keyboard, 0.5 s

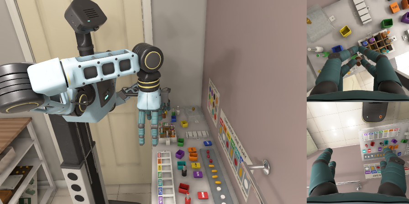R -25 375 546, 0 100 0, 15 0 99, 112, tips 19 -66 131, 19 66 131, -19 66 131, -19 -66 131. L 46 687 1203, 40 90 -17, -41 1 -91, 0, tips 18 8 130, 19 -6 130, -19 -11 131, -19 14 131. Base. Camera 831, -2 46 89, 100 5 0

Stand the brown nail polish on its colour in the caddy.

L> d9 f22 s89 e8
